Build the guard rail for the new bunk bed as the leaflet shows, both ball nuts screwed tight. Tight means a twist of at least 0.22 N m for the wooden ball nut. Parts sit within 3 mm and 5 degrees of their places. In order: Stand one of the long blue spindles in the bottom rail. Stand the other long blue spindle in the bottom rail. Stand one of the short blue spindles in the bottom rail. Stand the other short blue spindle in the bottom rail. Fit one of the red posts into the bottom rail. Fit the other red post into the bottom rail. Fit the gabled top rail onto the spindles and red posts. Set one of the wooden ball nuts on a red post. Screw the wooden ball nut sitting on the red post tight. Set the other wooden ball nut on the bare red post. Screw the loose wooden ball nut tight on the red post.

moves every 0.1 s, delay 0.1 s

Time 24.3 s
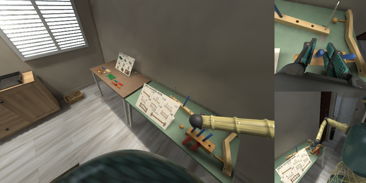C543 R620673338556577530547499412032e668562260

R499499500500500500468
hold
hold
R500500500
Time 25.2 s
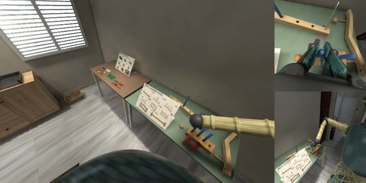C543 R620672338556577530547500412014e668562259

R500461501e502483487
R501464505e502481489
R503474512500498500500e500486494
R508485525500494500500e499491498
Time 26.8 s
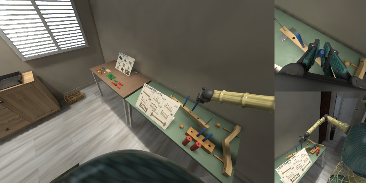C543 R639655390535577553584500446014e664551264

R500516503500499500500
R500510501
hold
hold
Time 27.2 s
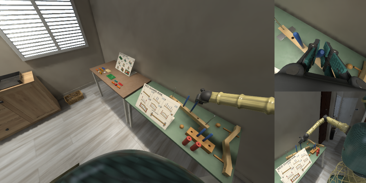C543 R640661392534577554585500447014e663554267

hold
R498504500
R497509500
R498511500500500499500
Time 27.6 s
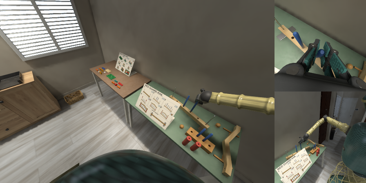C543 R640661392534577554585500447014e663554267

R499511500
R499513500e500510503
R499516499e500511503
R500513500e500510503
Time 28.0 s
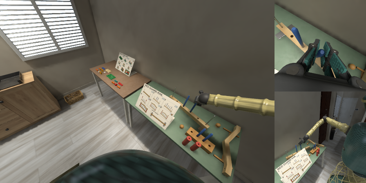C543 R639667392534577554585500447014e663557269

R500508500e500506502
Re499501502
hold
R499500500
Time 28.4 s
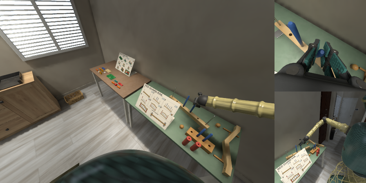C543 R639671392534577554585500447014e663560270

hold
R499500500500500500517
hold
hold
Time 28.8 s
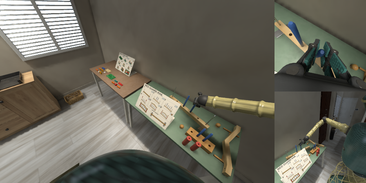C543 R639671392534577554585500447016e663560270

hold
hold
hold
R497493495
R494486490
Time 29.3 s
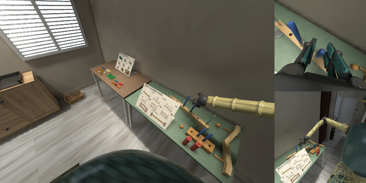C543 R639671392534577554585500447032e663560270

R489477482
R487471473e509486476
R489473463e513489466
R493481454e514493461
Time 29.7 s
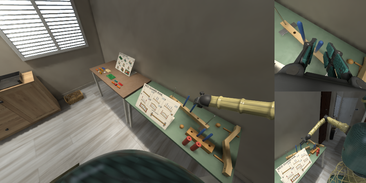C543 R635660382534577554585500447032e665555263

R495488448e516497454
R496490448e514501454
R496493447e513504452
R496495446e512507450
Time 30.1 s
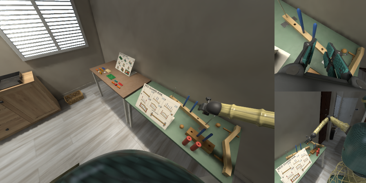C543 R632655360534577555585500447032e671553244

R497498446e511511447
R497502446e508513449
R497506446e506517447
R496508447e504522445
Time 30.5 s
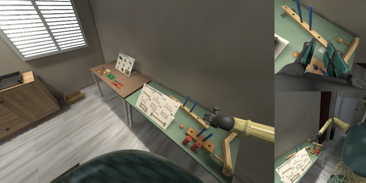C543 R630654337534577555585500447032e676558222

R496510448500500499500e502523444
R497511451e499523446
R498510462
R499511475
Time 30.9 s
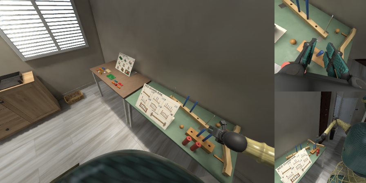C543 R629658316534576555585500447032e676568198

R502511490
R503512500
R503507502
R501502501
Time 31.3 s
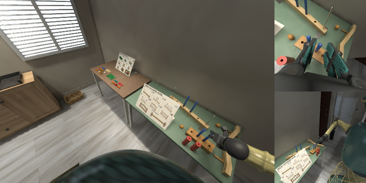C543 R630663312535576555585500447032e675571191

hold
hold
R499500501
R499501501
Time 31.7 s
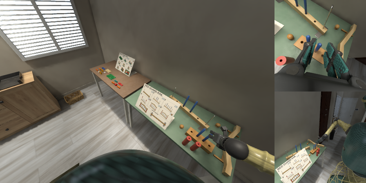C543 R630663312535576555585500447032e675571191

R500505502
R502510505501500500500
R505518509
R506525511
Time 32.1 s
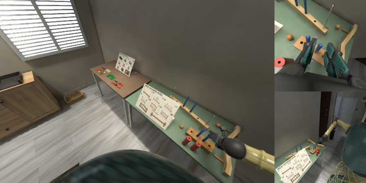C543 R631667313535576555585500447032e676571194

R507525512
R507521512
R505516510
R504511508
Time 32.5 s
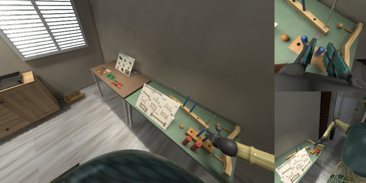C543 R634677318535576555585500447032e677570205

R502505504
hold
hold
R499499500500500500468
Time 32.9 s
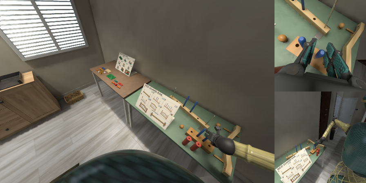C543 R635679320534576555585500447032e677570208

hold
hold
hold
hold
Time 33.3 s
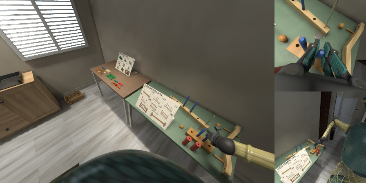C543 R635679320534576555585500447014e677570208

hold
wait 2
R500492500
R500482500
R499467500e499497477
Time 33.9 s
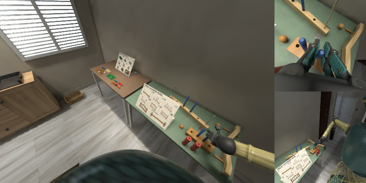C543 R635677320534576555585500447014e677569207

R497457499
R486455498
R475460498500499500500
R467470503500498500500
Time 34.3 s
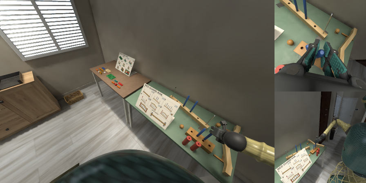C543 R631659319534576555585501447014e676567199

R465478511500498500500
R473487528500498500500e499480553
R482494544500498500500e497479562
R488499552500498500500e494481563
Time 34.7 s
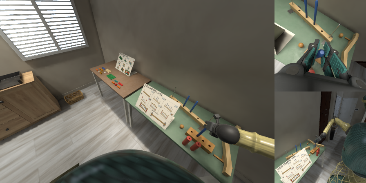C543 R619651327532576556586500450014e676560212

R489499554500498500500e491484560
R489499555500497500500
R489498555501497500500
R489499555e485491550
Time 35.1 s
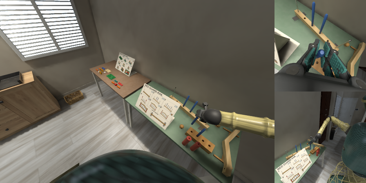C543 R615651351531576557588500453014e673552239

R490499554501498500500e484495546
R490499554500497500500e482495545
R490498554e482495542
R491499554501498500500e480496541
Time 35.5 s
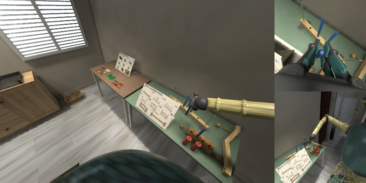C543 R611651374529576558589500455014e665549260

R492500554501497500500e480498538
R496502554e480502536
R500503554501498500500e480504534
R505506554501497500500e481507531
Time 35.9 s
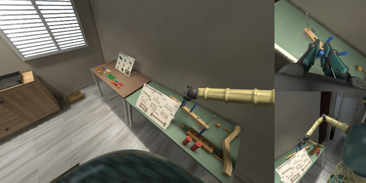C543 R609652398527576559591500458014e657548278

R510508553501497500500e482508528
R514510551501498500500e482511527
R516511549501498500500e482514526
R514517539e485518522
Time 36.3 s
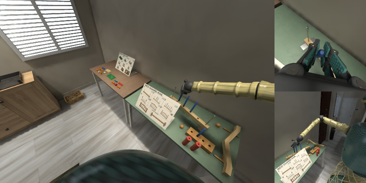C543 R613656421525576560592501461014e648551292

R511521528501499499500
R507522514501499499500
R504519505
R502511500
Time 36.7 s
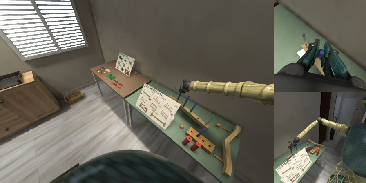C543 R617665431524576561593501462014e642558300

hold
hold
R500505499
R500510498499500500500e501508500
R500512499
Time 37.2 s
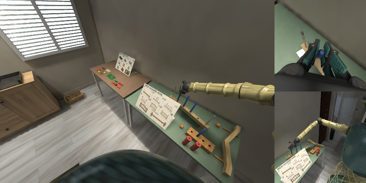C543 R617667432524576561593501462014e642560301

R500511499
R499513499
R499516499
R500514500
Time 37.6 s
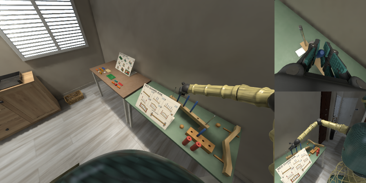C543 R617672431524576560593501463014e641564302

R500509500
hold
hold
hold
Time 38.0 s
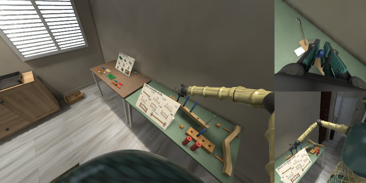C543 R617677431524576560593501463014e640567303

hold
R500500500500500500518
hold
hold
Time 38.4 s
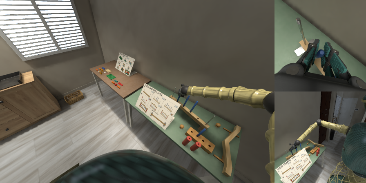C543 R617677431524576561593501462024e641567303

hold
hold
hold
hold
R498493495e505499495
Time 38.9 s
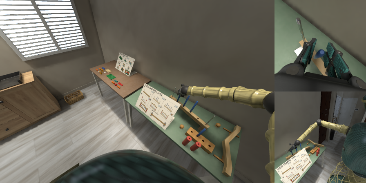C543 R617677431524576560593501463032e641567303

R495486489
R492476479
R489469471
R489468463500501500500e519476474
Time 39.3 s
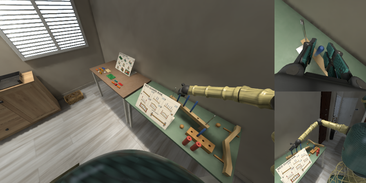C543 R615671426524576561593501463032e644562299

R489471457499502500500e521479470
R490474453499502500500e519479470
R491474453499502500500e518479469
R491475453499503500500e517484470
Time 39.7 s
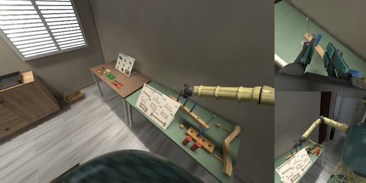C543 R610658408525576560592501461032e652553287

R490475452499503500500e516484469
R491478450498503500500e515485469
R494481450498503501500e515488467
R498485448499503501500e516492464
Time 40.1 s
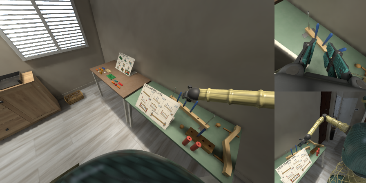C543 R606647388527576559590501457032e659546273

R501492446499503500500e517497462
R505498446e517503461
R509505446499503500500e517507459
R513511448499503500500e516512458
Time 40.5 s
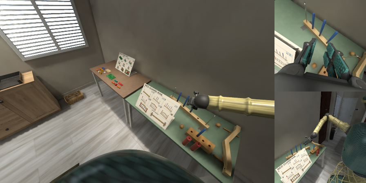C543 R606643365529577557589501454032e666545256

R515517449498503500500e516517456
R517520451498503500500e515518455
R518522451499503500500e514521451
R517521453e511524449
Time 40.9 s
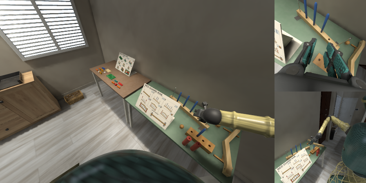C543 R612649342531578555587501450032e673551236

R517521455499502500500
R515519464499502500500
R512517475499502500500
R508515490
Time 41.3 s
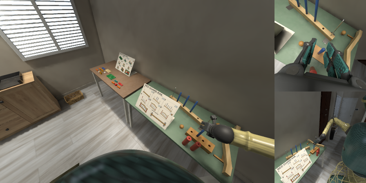C543 R619658324532578554585501448032e676561216

R506513500
R504507502
hold
hold
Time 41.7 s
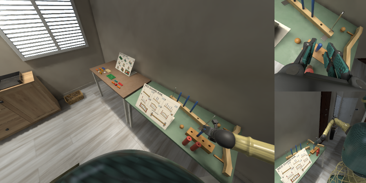C543 R622663321533578553585500447032e676563212

R499500501
hold
hold
R500504502
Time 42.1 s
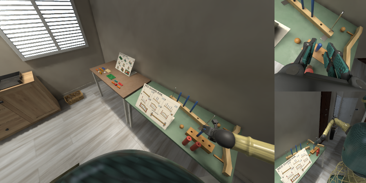C543 R622663322533578553585500447032e677563213

R502511504
R504520508501500499500
R505525511e499508520
R506526512e500507519
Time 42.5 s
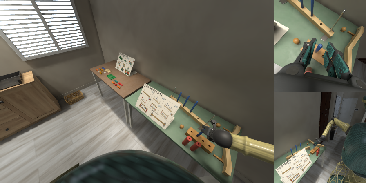C543 R623668324533578553585500447032e677564217

R507522512e499505518
R506516510e499504513
R504511508e499503510
R502505504e500501504
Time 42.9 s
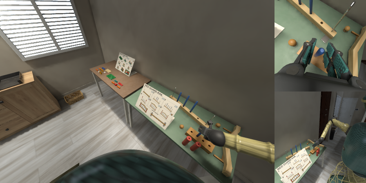C543 R626678329533578554585500447032e676566225

R500501501e500500501
Re500502499
hold
hold
